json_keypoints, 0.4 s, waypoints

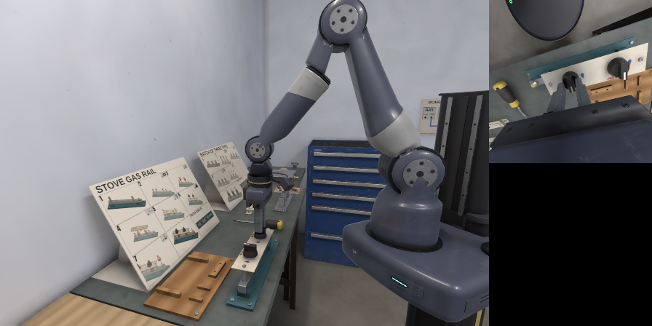R 355 -207 119, 1 0 -100, 65 76 0, 22. Base. Camera 631 390 438, -36 -91 -20, -93 37 -2
{"arm": {"points": [354.0, -206.8, 239.3, 341.2, -223.0, 119.3, 368.2, -191.1, 119.4]}, "base": [0.0, 0.0, 0.000]}

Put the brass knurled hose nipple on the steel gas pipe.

{"arm": {"points": [353.5, -206.9, 273.3, 340.7, -223.1, 153.3, 367.7, -191.2, 153.4]}, "base": [0.0, -0.2, 0.000]}
